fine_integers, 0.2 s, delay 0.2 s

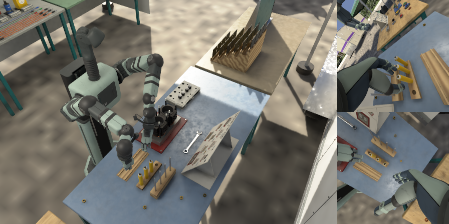R 482 -279 342, -76 25 -60, 59 -14 -80, 81, tips 13 -11 103, 17 89 104, 3 89 105, -10 90 102. L 468 -98 203, -1 0 -100, -42 91 0, 37, tips 13 -14 104, 20 -64 105, 5 -64 105, -8 -33 55. Base. Camera 1061 -746 1428, -38 56 -74, 84 55 -1
48224,-27947,34169,-18276,-13945,6422,8060,1304,-1058,10325,1740,8884,10431,302,8947,10499,-1028,8958,10217,46765,-9842,20315,6767,-30586,-47,3705,1280,-1447,10445,1998,-6432,10503,500,-6393,10479,-836,-3348,5549,0,0,0

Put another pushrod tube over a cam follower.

48235,-27968,34152,-18274,-13932,6438,8060,1312,-979,10377,1741,8913,10369,307,8886,10551,-1024,8907,10205,50865,-16967,17817,10675,-29514,-64,3703,1305,-1403,10441,1996,-6437,10500,498,-6399,10475,-834,-3348,5559,-5,19,0
